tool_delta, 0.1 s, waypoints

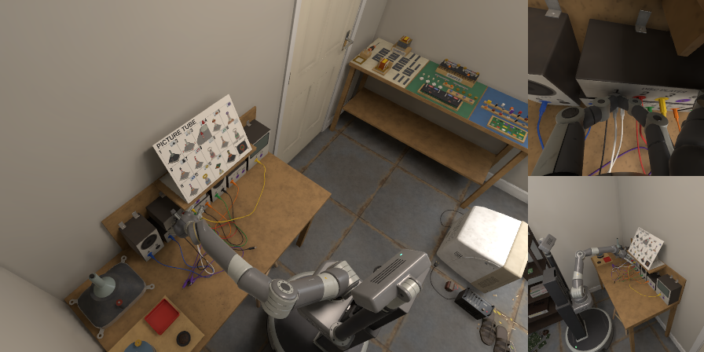R -313 1313 676, -51 69 51, 64 -10 76, 0, tips 0 -7 171, 30 128 153, 0 8 176, -30 126 156. Camera 1460, 6 81 59, 100 -7 0

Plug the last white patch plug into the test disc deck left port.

R500500503499500498500t500500498i500497503m500488489r500499501
